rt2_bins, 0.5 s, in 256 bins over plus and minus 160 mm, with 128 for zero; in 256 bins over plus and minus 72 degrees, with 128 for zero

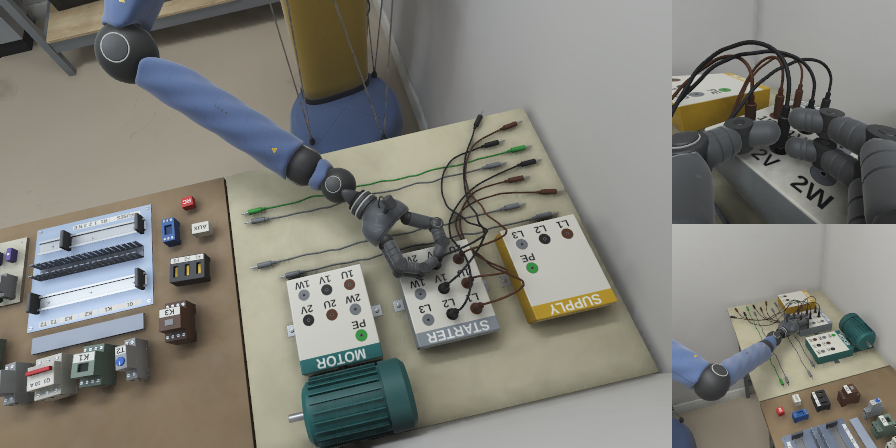R 1014 -87 71, 85 51 -8, 52 -85 8, 5, tips 0 -15 159, 15 13 160, -15 12 160. Camera 1202 -291 846, -40 4 -92, 31 95 -9

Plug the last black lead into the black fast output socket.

0 130 130 138 128 130 128 230 128 123 129 128 134 129 128 134 129
